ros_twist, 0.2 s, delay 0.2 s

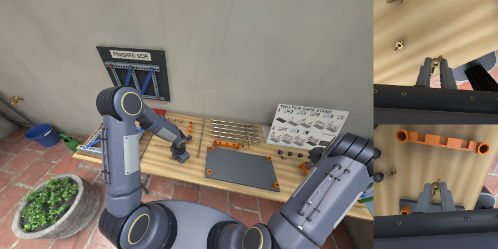R 472 -584 935, 1 0 -100, -97 -23 -1, 14. L 393 124 892, 0 0 -100, -55 -84 0, 14. Base. Camera 52 14 1594, 67 14 -73, 20 -98 0

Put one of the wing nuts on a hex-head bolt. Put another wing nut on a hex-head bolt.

right_twist: {linear: {x: 0.038, y: 0.287, z: 0.011}, angular: {x: 0.02, y: 0.00, z: 1.97}}
right_gripper: {position: 0.000}
left_twist: {linear: {x: 0.000, y: 0.042, z: 0.109}, angular: {x: 0.00, y: 0.02, z: 1.95}}
left_gripper: {position: 0.000}
cmd_vel: {linear: {x: 0.000, y: 0.000}, angular: {z: 0.00}}
